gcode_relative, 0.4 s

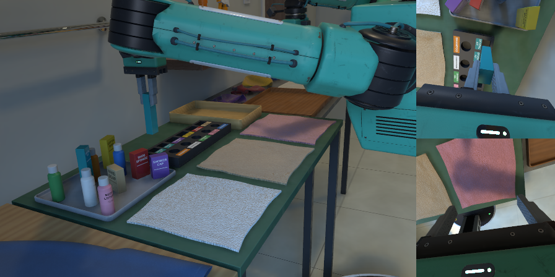R 431 -256 989, 0 0 -100, 0 -100 0, 110. L 666 188 930, 0 1 -100, 99 10 0, 21. Base. Camera -68 942 1173, 55 -77 -33, -82 -57 -6

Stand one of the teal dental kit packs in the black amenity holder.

T2 G91 G1 X0.7 Y-1.2 Z-34.2 A0.0 B0.1 C0.3 S17.6
